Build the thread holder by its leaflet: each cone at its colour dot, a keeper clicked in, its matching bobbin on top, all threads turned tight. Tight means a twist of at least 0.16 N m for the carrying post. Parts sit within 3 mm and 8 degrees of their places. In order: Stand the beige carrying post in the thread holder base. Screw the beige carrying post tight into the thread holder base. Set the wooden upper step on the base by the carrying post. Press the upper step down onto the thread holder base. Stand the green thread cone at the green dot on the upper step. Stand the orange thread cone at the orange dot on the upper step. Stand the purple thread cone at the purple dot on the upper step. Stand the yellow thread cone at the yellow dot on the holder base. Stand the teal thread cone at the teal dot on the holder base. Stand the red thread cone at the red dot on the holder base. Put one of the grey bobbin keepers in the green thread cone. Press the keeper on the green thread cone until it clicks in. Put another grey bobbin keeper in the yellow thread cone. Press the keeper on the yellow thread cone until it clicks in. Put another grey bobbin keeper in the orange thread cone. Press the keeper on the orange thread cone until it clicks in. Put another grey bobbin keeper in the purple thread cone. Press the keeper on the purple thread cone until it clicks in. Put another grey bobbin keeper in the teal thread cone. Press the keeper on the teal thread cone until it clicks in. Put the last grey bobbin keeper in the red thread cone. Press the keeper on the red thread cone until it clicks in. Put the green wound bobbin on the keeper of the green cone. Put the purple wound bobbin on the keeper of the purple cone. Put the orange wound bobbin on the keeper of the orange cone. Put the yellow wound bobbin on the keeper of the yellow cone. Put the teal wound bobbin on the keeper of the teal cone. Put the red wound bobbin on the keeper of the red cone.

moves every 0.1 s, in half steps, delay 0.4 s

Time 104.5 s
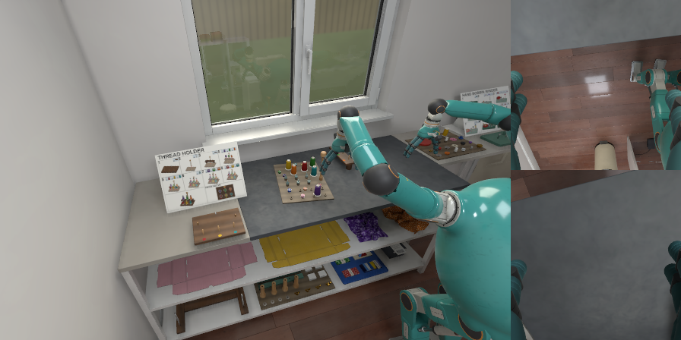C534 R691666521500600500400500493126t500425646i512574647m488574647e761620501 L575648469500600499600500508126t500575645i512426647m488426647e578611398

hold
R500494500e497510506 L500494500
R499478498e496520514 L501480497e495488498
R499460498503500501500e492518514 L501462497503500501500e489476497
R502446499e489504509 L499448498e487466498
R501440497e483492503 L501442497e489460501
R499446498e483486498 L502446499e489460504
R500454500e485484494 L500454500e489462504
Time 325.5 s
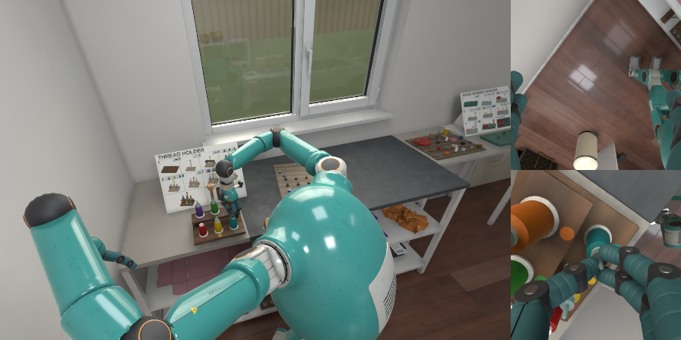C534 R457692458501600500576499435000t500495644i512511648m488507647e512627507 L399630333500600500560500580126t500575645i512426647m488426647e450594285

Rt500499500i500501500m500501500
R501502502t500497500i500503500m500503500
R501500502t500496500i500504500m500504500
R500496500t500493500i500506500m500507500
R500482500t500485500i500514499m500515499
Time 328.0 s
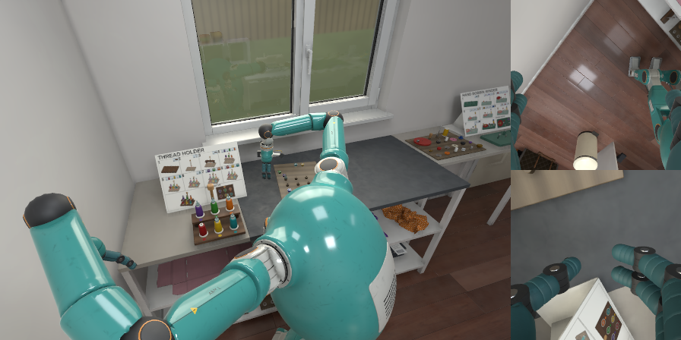C534 R502682515499600500481500402028t500477646i512523647m488522646e577616515 L399630333500600500560500580126t500575645i512426647m488426647e450594285

R561550576500528500500
R542546555501520502500
R524538530503512501500
R510522513
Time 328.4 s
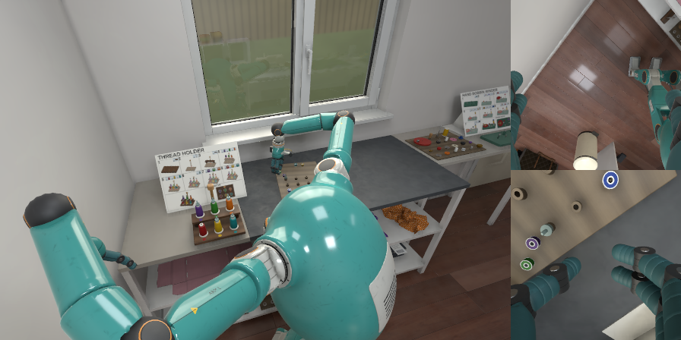C534 R518690535500600500448500415028t500477646i512523647m488522646e587615512 L399630333500600500560500580126t500575645i512426647m488426647e450594285

R502508503
hold
hold
R500510496499500498500
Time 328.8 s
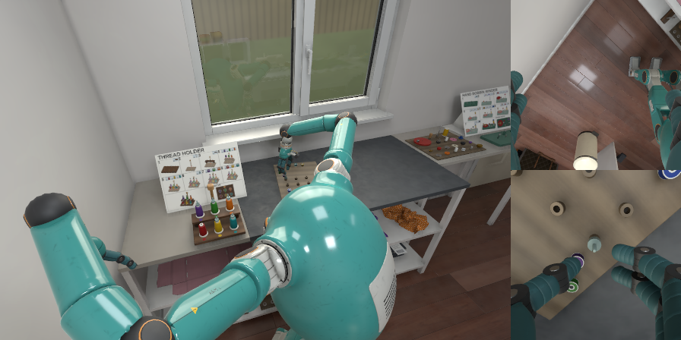C534 R527700547499600500435500424028t500477646i512523647m488522646e588617511 L399630334500600500560500580126t500575645i512426647m488426647e450594285

R501524493497500499500
R500534496
R500536500e487502505
R500534500e488506507
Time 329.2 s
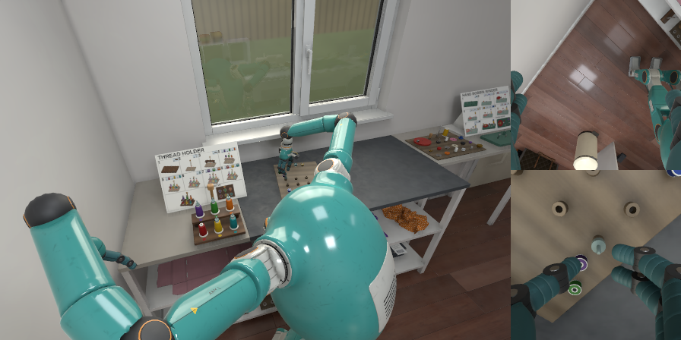C534 R528701548500600501435500424028t500477646i512523647m488522646e588617512 L399630333500600500560500580126t500575645i512426647m488426647e450594285

R500524500e491506505
R503516498e497502502
R500504500e500500500
hold
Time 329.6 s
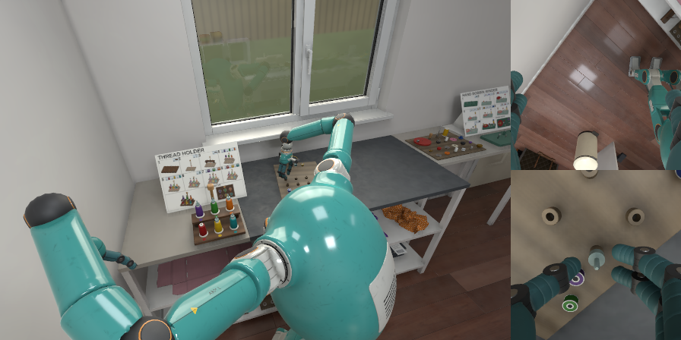C534 R528708547500600500435500424028t500477646i512523647m488522646e586619513 L399630333500600500560500580126t500575645i512426647m488426647e450594285

hold
Rt500505500i500496500m500496500
Rt500506500i500495500m500495500
Rt500506500i500495500
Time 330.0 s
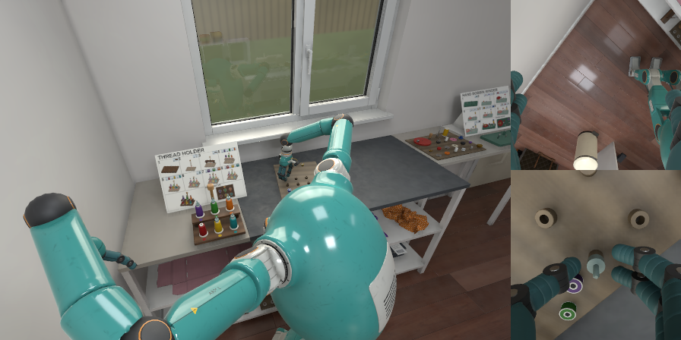C534 R528711547500600500435500424028t500477646i512523647m488522646e585619513 L399630333500600500560500580126t500575645i512426647m488426647e450594285

Rt500506500i500495500m500495500
Rt500506500i500495500m500495500
Rt500506500i500495500m500495500
Rt500500499i500495500m500495500
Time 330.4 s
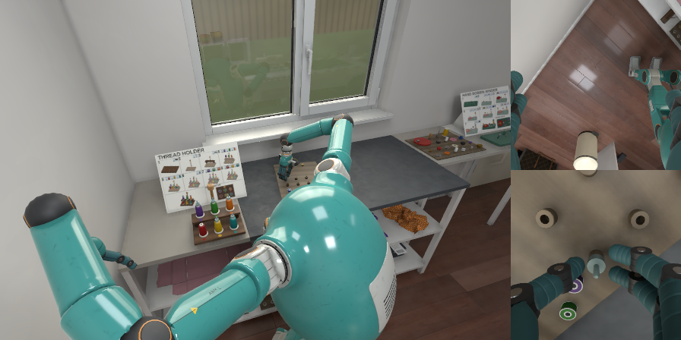C534 R528711547500600500435500424020t500482646i512519647m488519647e586619513 L399630333500600500560500580126t500575645i512426647m488426647e450594285

Rt500499499i500495500m500495500
Ri500495500m500500499
Ri500494500m500501500
Rt500504499i500498499m500497499
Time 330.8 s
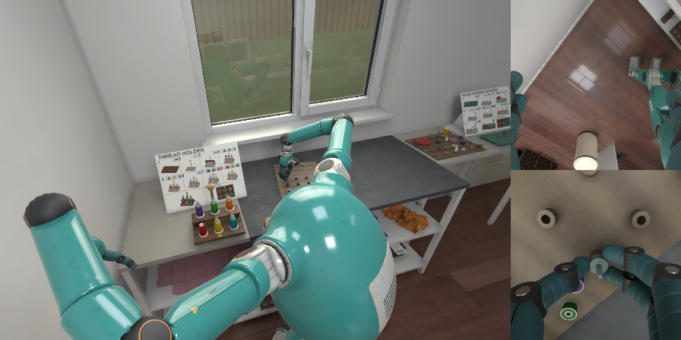C534 R528710547500600500435500424010t500487646i512513647m488514647e586619513 L399630333500600500560500580126t500575645i512426647m488426647e450594285

Rt500509497i500496498m500493498
R500498500
R500482500t500509496i500494497m500493498
R496462497t500509496i500493497
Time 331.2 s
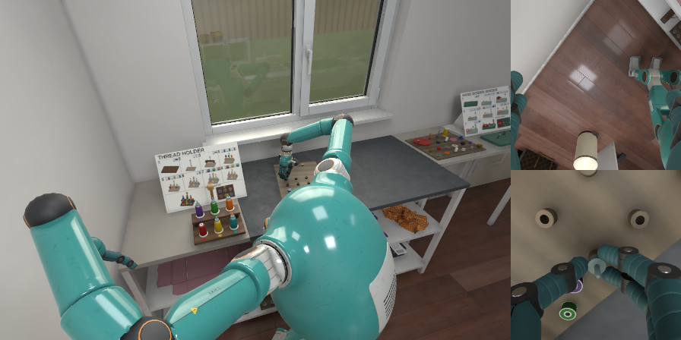C534 R528710547500600500435500424010t500484646i512509647m488513647e586619513 L399630333500600500560500580126t500575645i512426647m488426647e450594285

R477442479500498500500t500509496m500492497
R453434457499494498500i500493497m500491497
R435434440500492500500
R424442428498492501500t500511495i500492496m500490496
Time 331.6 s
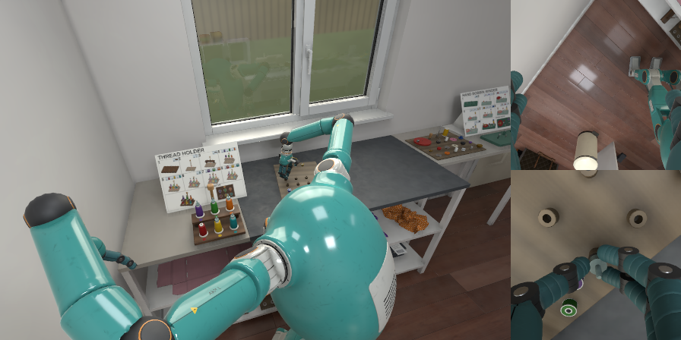C534 R528708547500600500435500424007t500487645i512510647m488511647e586619513 L399630333500600500560500580126t500575645i512426647m488426647e450594285

R417446420497492499500
R414450420497490499500t500512495i500491496
R413454418498488501500m500490496
R415456417498488501500e430498518
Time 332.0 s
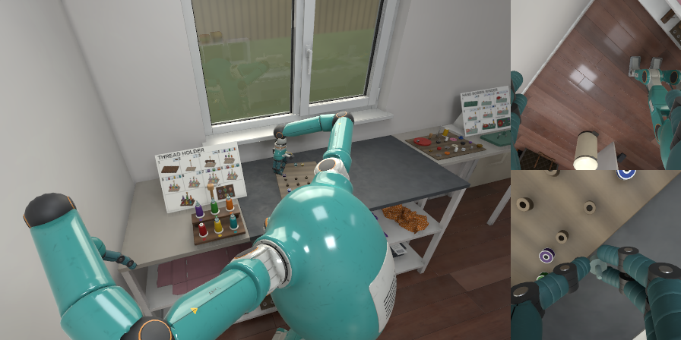C534 R517694537500600500438500421006t500487645i512509646m488511647e586616513 L399630333500600500560500580126t500575645i512426647m488426647e450594285

R413456418498486501500e418492513
R413458418498486501500
R412462416498486501500
R412458416497486502500
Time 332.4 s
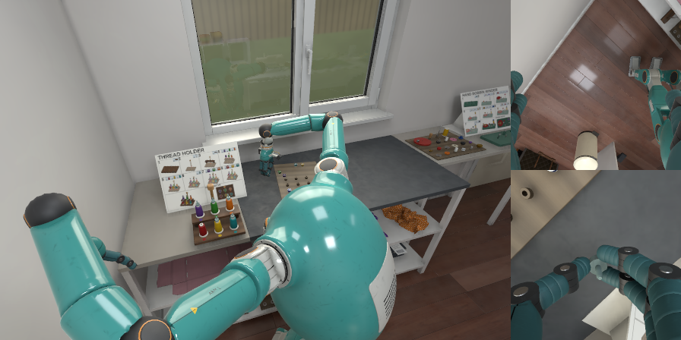C534 R498684519500600499445499417006t500487645i512509646m488511647e575617516 L399630333500600499560500580126t500575645i512426647m488426647e450594285

R412462416497484502500
R412464416498484501500e394490481
R410468415498486501500e392482471
R410472415498486501500
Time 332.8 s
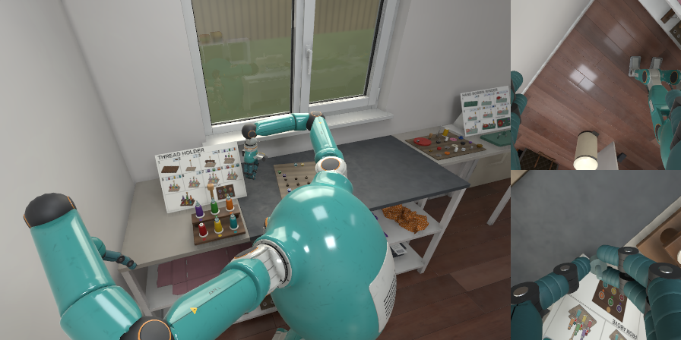C534 R482676504499600498452498412006t500487645i512509646m488511647e556616518 L399630333500600499560500580126t500575645i512426647m488426647e450594285

R411480414498486501500
R410486413498486501500
R409498413498488501500
R409510413499488503500e405504432
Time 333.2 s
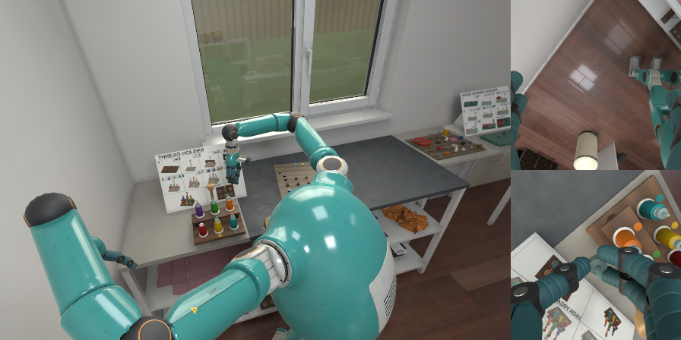C534 R460667483499600496464496407006t500487645i512509646m488511647e533614514 L399630333500600499560500580126t500575645i512426647m488426647e450594285

R414534420499488503500m500489495e414514431
R423556426499490503500e425528434
R442582445498492501500e444544449
R462594464499494503500
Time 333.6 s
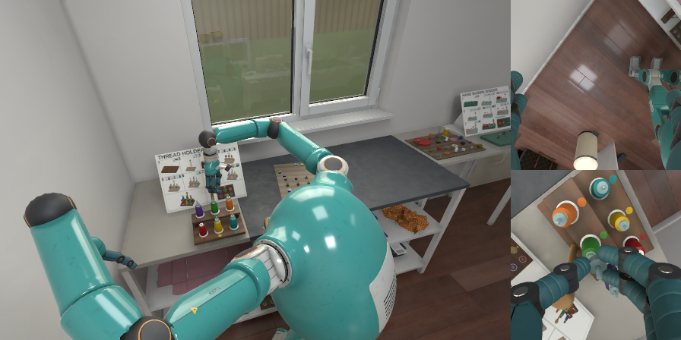C534 R441665464500600495473495404006t500487645i512509646m488511647e509614502 L399630333500600499560500580126t500575645i512426647m488426647e450594285

R481584483499496503500
R494562494
R497530499500498500500
hold
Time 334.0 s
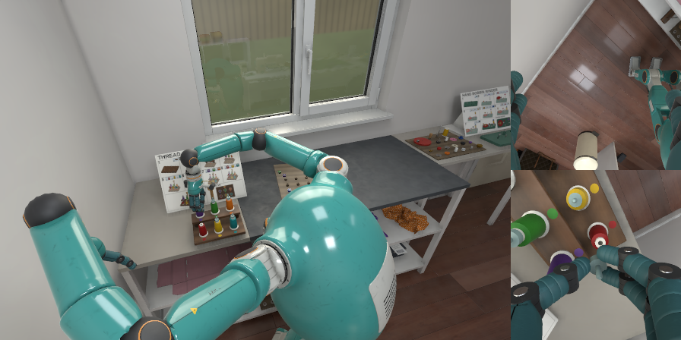C534 R426679450500600495480495402006t500487645i512509646m488510646e493620488 L399629333500600500560500580126t500575645i512426647m488426647e450594285

hold
hold
R501500502499500503500
R504502503498500505500
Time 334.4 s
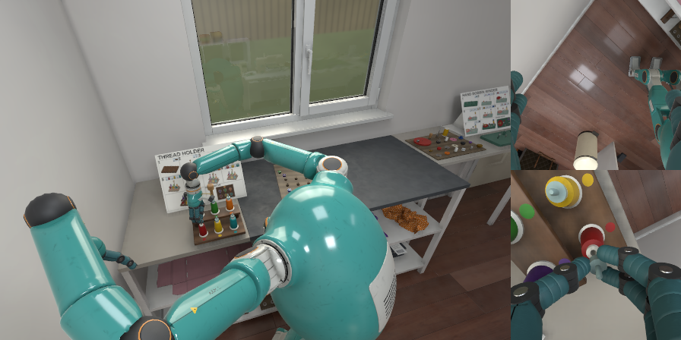C534 R424690448500600494482494402006t500487645i512509646m488510646e490627486 L399630334500600500560500580126t500575645i512426647m488426647e450594285

R505504504498500505500
R504508503500500504500
R500510500
R500512500
R500512500
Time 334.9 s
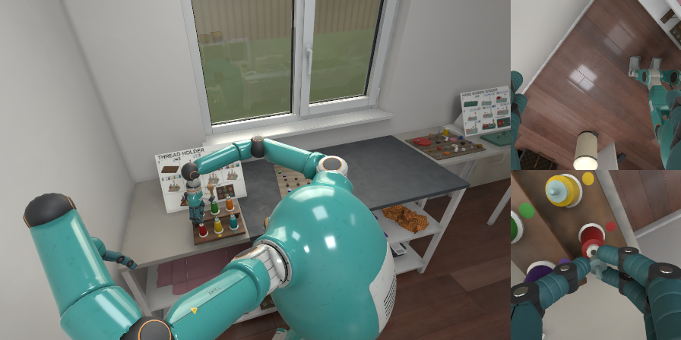C534 R424690449498600494482494402006t500487645i512509646m488510646e491628487 L399630333500600500560500580126t500575645i512426647m488426647e450594285

R500512500
R500512500
R500512500
R500510500
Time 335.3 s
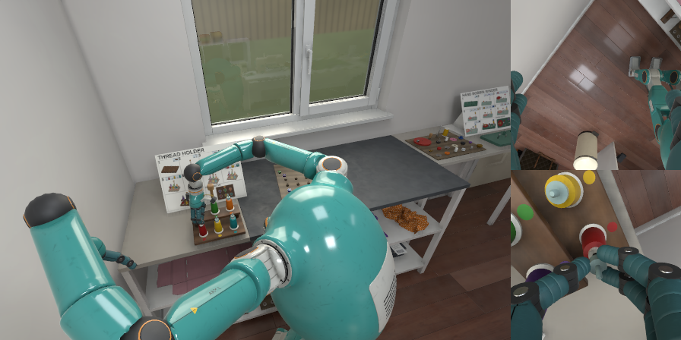C534 R425691449496600494483493402006t500487645i512509646m488510646e492629488 L399630333500600500560500580126t500575645i512426647m488426647e450594285

hold
hold
Rt500511496i500492497
Rt500505498i500496499m500495498
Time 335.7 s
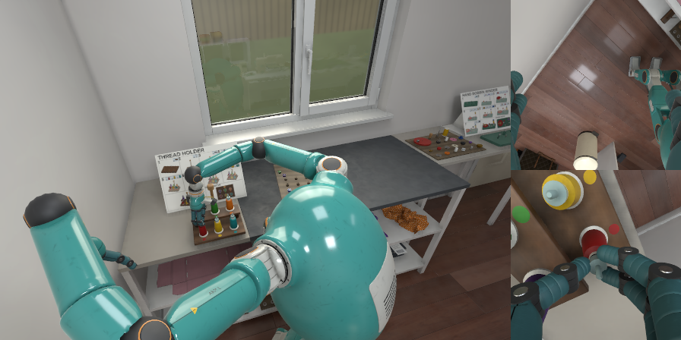C534 R425694449496600494482494402006t500487645i512509646m488510646e492630488 L399630333500600500560500580126t500575645i512426647m488426647e450594285

Rt500499500i500501500m500501500
Rt500499500i500502500m500502500
Rt500498500i500503500m500502500
Rt500498500m500502500
Ri500502500
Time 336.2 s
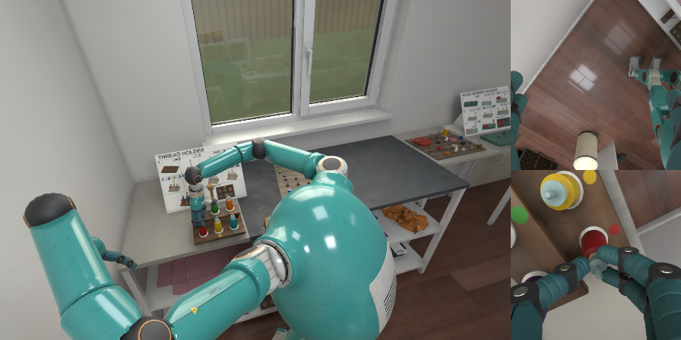C534 R425695449496600494482493402008t500486645i512510646m488511646e492630488 L399630333500600500560500580126t500575645i512426647m488426647e450594285

hold
Rt500501500
R498494501502500499500t500501500i500502500m500502500
R498488501504500495500t500499500i500503500
R500484500506500494500t500499500
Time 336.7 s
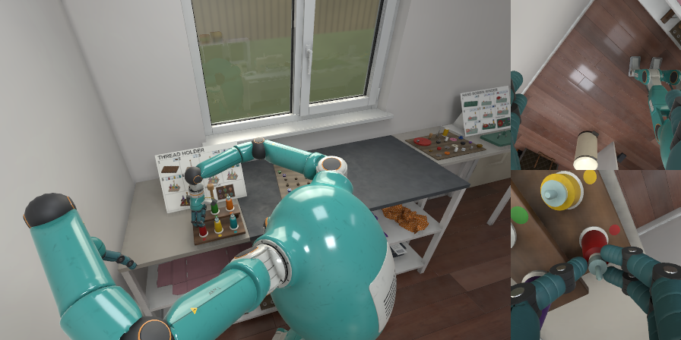C534 R425695449496600494482494402013t500483645i512513646m488514647e492630488 L399630333500600500560500580126t500575645i512426647m488426647e450594285

R501486502509500495500
R499490503507500496500
hold
hold
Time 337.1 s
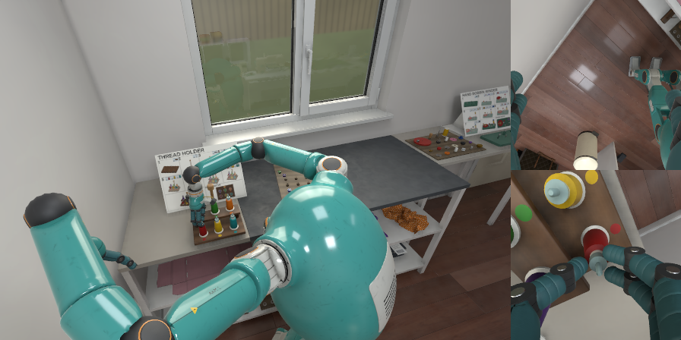C534 R425693449498600496482496402015t500484645i512515646m488516647e491630487 L399630333500600500560500580126t500575645i512426647m488426647e450594285

Rt500501500m500499500
Rt500505500i500496500m500495500
R500502500
Rt500505500i500496500m500495500
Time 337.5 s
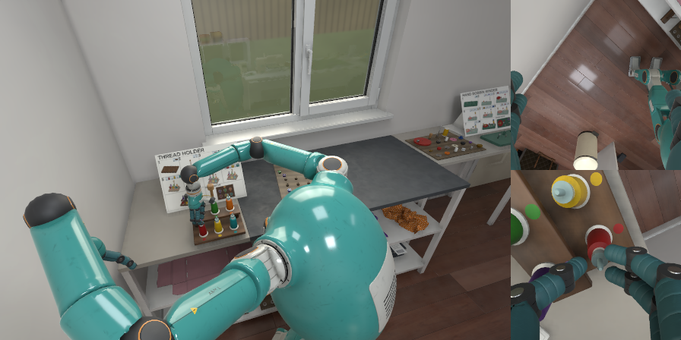C534 R425692450500600500482500402016t500483645i512516646m488516647e490628485 L399630333500600500560500580126t500575645i512426647m488426647e450594285

Rt500505500i500495500m500495500
Rt500505500m500495500
Rt500505500i500495500m500499500
Rt500501500i500499500m500498499
Rt500504498i500496498m500495498
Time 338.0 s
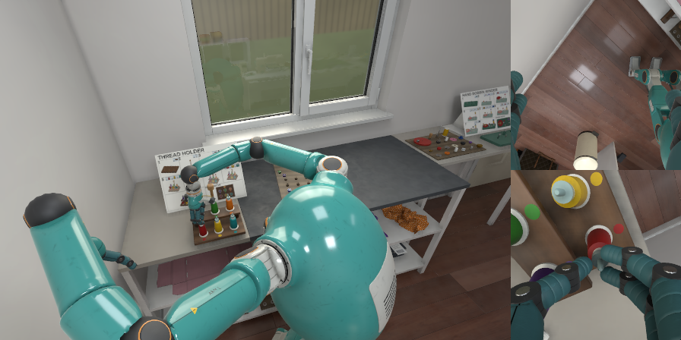C534 R425692450500600500482500402006t500489645i512512646m488511647e490628485 L399630333500600500560500580126t500575645i512426647m488426647e450594285

Rt500507496i500494497m500492497
Rt500508496i500493497
Rm500492496
Rt500508496i500492497m500491496
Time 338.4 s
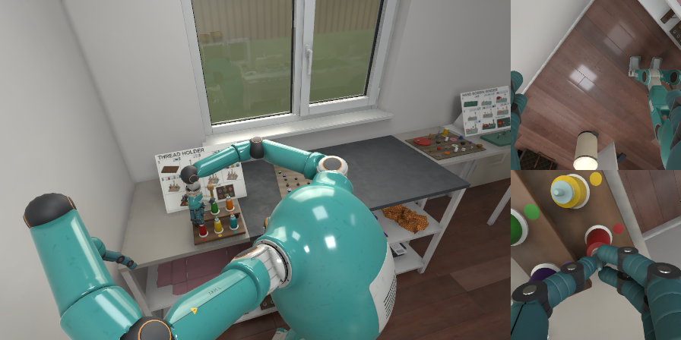C534 R425692449500600500482500402000t500492646i512509647m488509647e490628485 L399630333500600500560500580126t500575645i512426647m488426647e450594285

R501502502t500509495i500492496m500490496
Rt500510495i500491496
R501506502t500510494i500490495m500489495
R499508503
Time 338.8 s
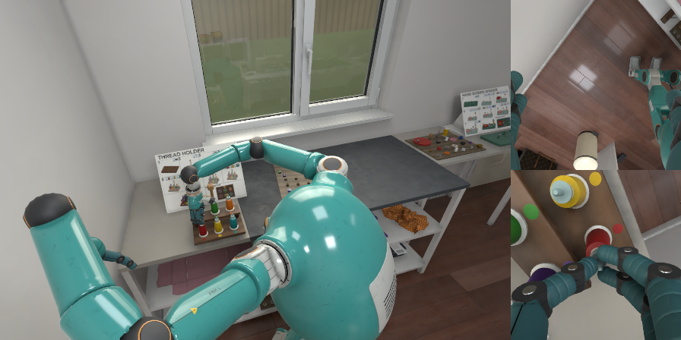C534 R425692449500600500482500402000t500494645i512509647m488509647e490628485 L399630333500600500560500580126t500575645i512426647m488426647e450594285

R501512502
R502514503
R502516503
R503518505
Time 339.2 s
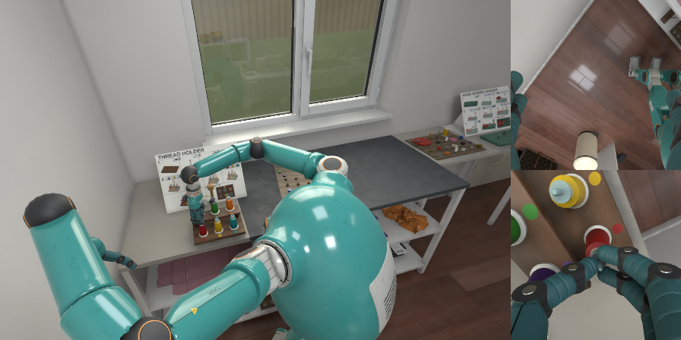C534 R425692449500600499482499402000t500494644i512509646m488509647e490628485 L399630333500600500560500580126t500575645i512426647m488426647e450594285

R503520505
R502520503
R502520503
R498502501500500500500
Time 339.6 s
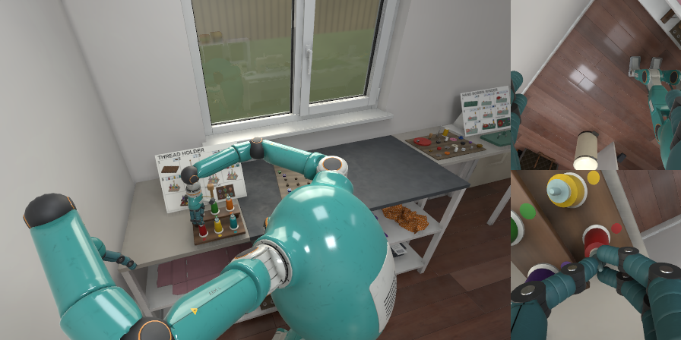C534 R424693449499600499483499402000t500494643i512509646m488508646e490628485 L399630333500600500560500580126t500575645i512426647m488426647e450594285

R499502503
R501502502502500499500
hold
L500500500
hold
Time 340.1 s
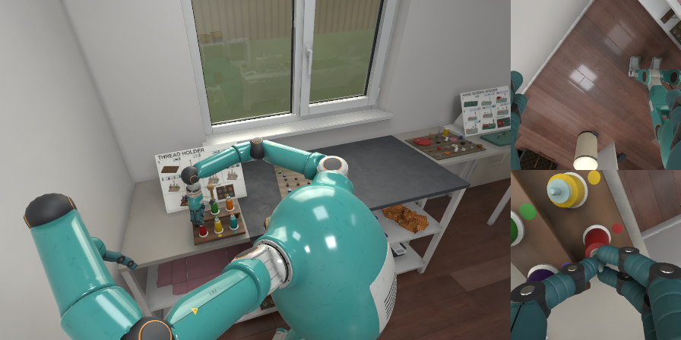C534 R424693449499600499482499402000t500494643i512509646m488509646e490629485 L399630333500600500560500580126t500575645i512426647m488426647e450594285

Rt500510496i500490496
R502502503502500499500t500506497i500493497m500493496
R502504503t500494501i500503500m500503499
Rt500483502i500512500m500513500
R501502502t500481502i500514500m500515500
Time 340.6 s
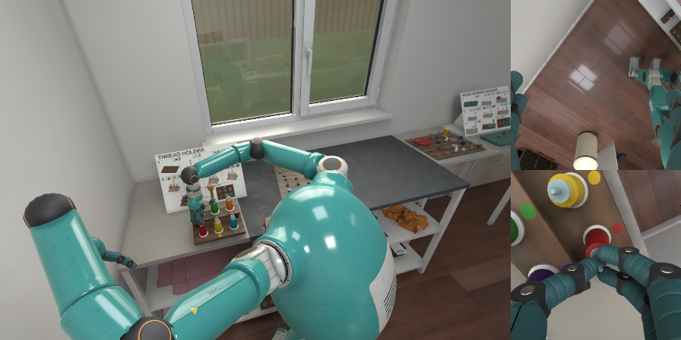C534 R424693449499600499482499402000t500494643i512510646m488509647e490629485 L399630333500600500560500580126t500575645i512426647m488426647e450594285

R500498500i500513501m500515501
R499496498i500506500m500507500
R499486498i500502500m500501500
R499472498
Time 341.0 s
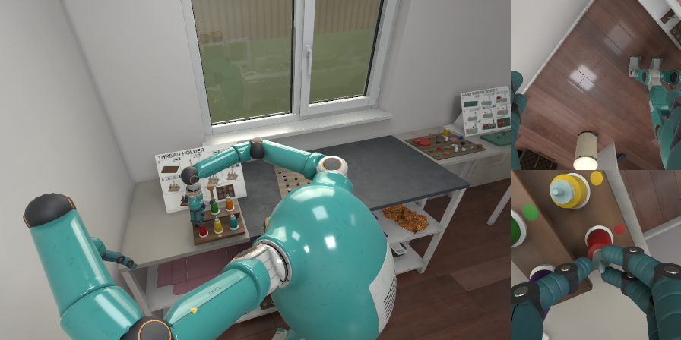C534 R425693450500600500482500402014t500484645i512516646m488515646e490629485 L399630333500600500560500580126t500575645i512426647m488426647e450594285

R501450502500502500500
R506432506499506498500
R520416523500510500500
R538410548500516500500e539446538
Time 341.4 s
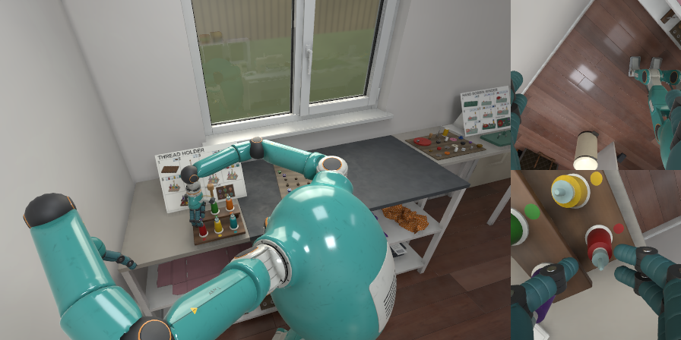C534 R425691450500600500482500402033t500475645i512524646m488525646e490628485 L399630333500600500560500580126t500575645i512426647m488426647e450594285

R557422569500522500500e561450556
R570444585499526498500e575466566
R577464594499530498500
R580478600499534498500
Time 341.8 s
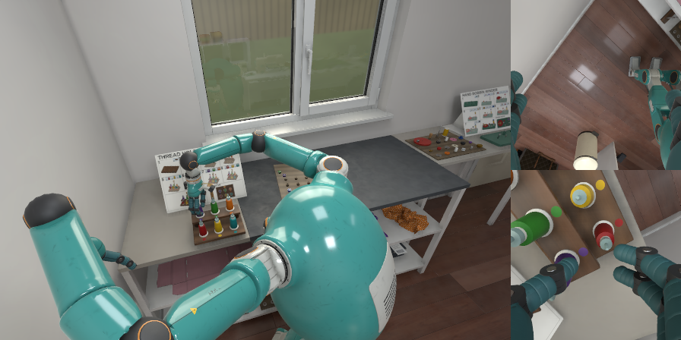C534 R427675453500600500477500403032t500475645i512524646m488524646e492621487 L399630333500600500560500580126t500575645i512426647m488426647e450594285

R580488600500536500500
R582496599500536500500e599492550
R583502600499538498500
R583506600499540498500
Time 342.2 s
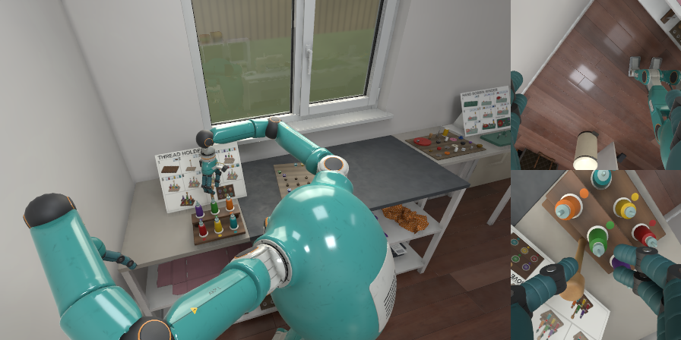C534 R443664472500600500457500410032t500475645i512524646m488524646e508613501 L399630333500600500560500580126t500575645i512426647m488426647e450594284

R582512599500542500500
R580512600502542499500
R580516600501542497500e591500511
R580518600500542500500e587498504
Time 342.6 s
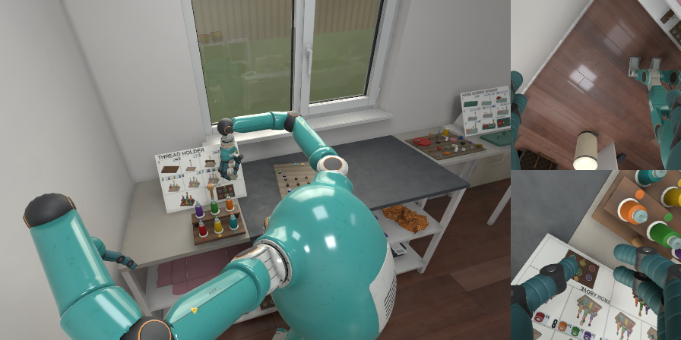C534 R461664493499600499434499425032t500475645i512524646m488524646e530612513 L399630333500600500560500580126t500575645i512426647m488426647e450594284

R581522597500542500500
R581522597500542500500
R581532597500540500500
R578532599500538500500
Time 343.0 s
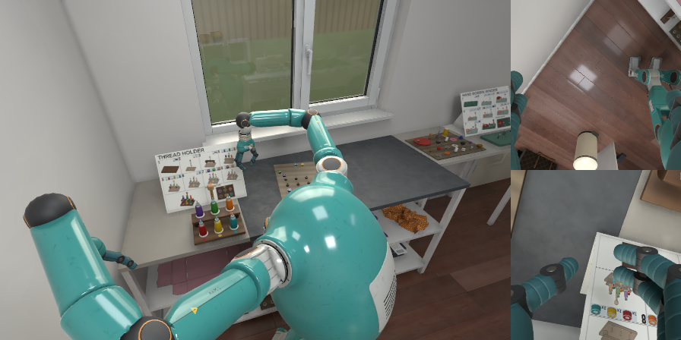C534 R478667515499600500414499450032t500475645i512524646m488524646e550613517 L399630333500600500560500580126t500575645i512426647m488426647e450594285

R578540596502536499500
R576546593502534499500
R574556587502532499500
R569568583501530502500e514510497
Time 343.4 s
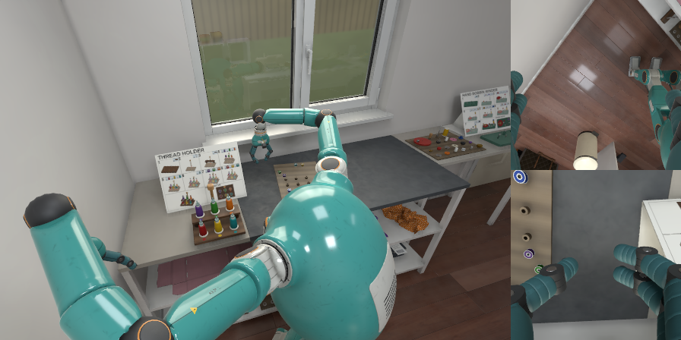C534 R496672536499600500402498478032t500475645i512524646m488524646e567615517 L399630333500600500560500580126t500575645i512426647m488426647e450594284

R559582573501524502500
R545592557503520501500
R530586534502516499500
R514566517502510499500
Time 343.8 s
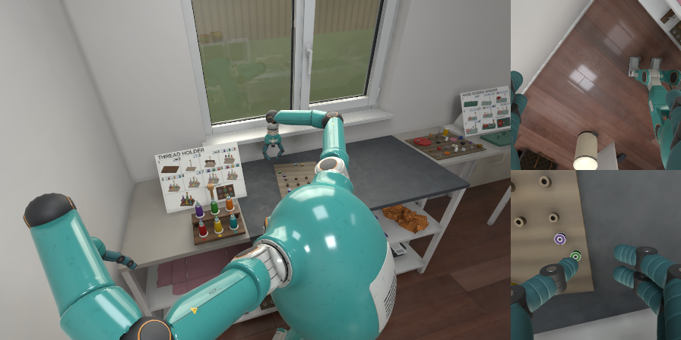C534 R512683555499600500400499503032t500475645i512524646m488524646e575617516 L399630333500600500560500580126t500575645i512426647m488426647e450594284

R503538505
R500514500500502500500
hold
R500500500
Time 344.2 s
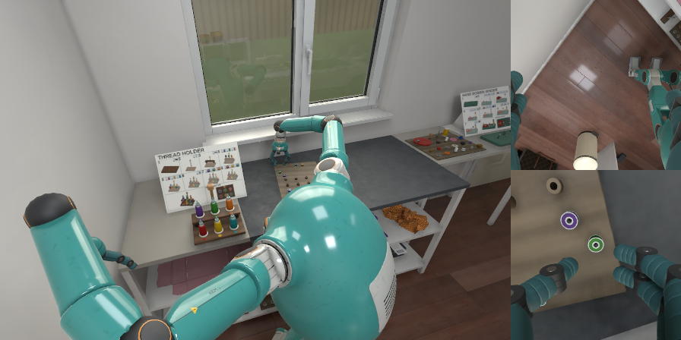C534 R521701566499600500401499517032t500475645i512524646m488524646e575622517 L399630334500600500560500580126t500575645i512426647m488426647e450594285

hold
R499508498
R497518495501500502500
R499526494
R501528497498498501500
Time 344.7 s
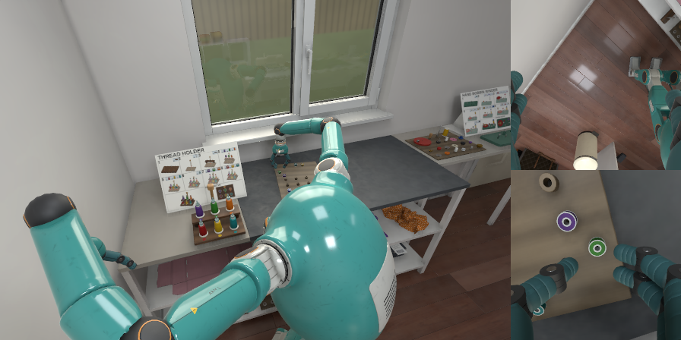C534 R521704566499600501402499519032t500475645i512524646m488524646e574624518 L399630333500600500560500580126t500575645i512426647m488426647e450594285

R499528498
R500526500
R500518500
hold
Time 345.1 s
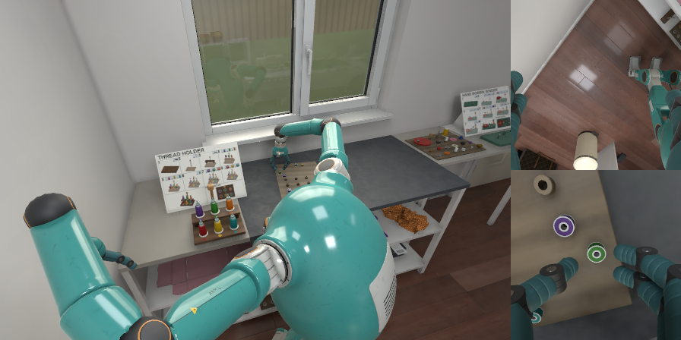C534 R521708566498600501402498519032t500475645i512524646m488524646e574625518 L399630333500600500560500580126t500575645i512426647m488426647e450594285

hold
Rt500504500i500496500m500495500
hold
Rt500504500i500496500
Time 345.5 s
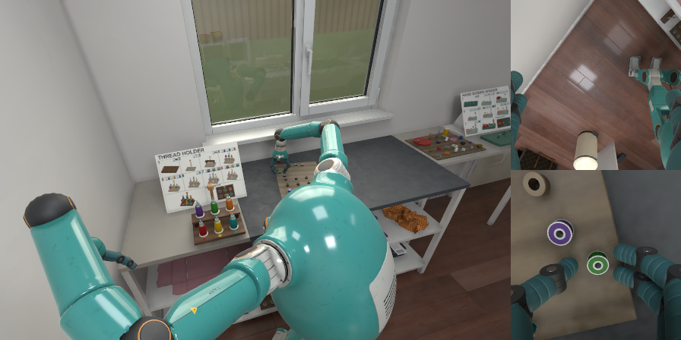C534 R521713565498600500402498518032t500475645i512524646m488524646e573628518 L399630333500600500560500580126t500575645i512426647m488426647e450594285

Rt500504500i500496500m500495500
Rt500504500i500496500
Rt500505500i500496500m500495500
Rt500505500i500496500m500495500
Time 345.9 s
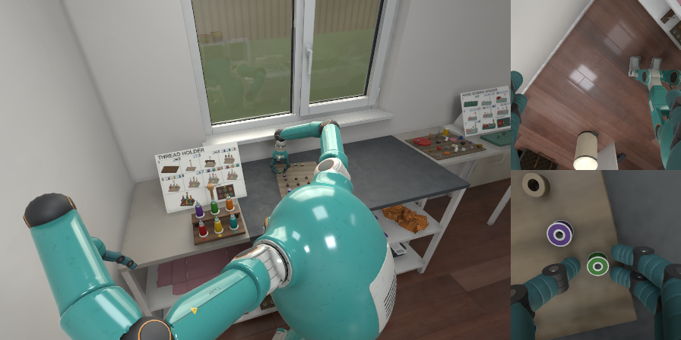C534 R521713565498600500402498518027t500477645i512522646m488521646e573628518 L399630333500600500560500580126t500575645i512426647m488426647e450594285

Rt500505500i500496500m500495500
Rt500505500i500496500m500495500
Rt500501500i500496500m500495500
Rt500502499i500499499m500499499
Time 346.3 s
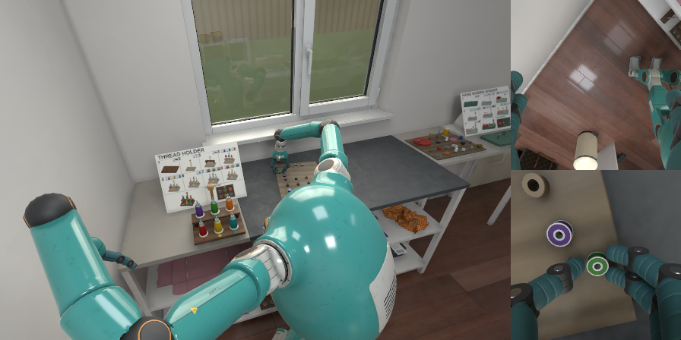C534 R521713565498600500402498518017t500482645i512517646m488515646e573628518 L399630333500600500560500580126t500575645i512426647m488426647e450594285

Rt500505498i500498499m500497498
Rt500509496i500496498m500495497
Rt500509496i500494498m500494498
R500494500t500508497
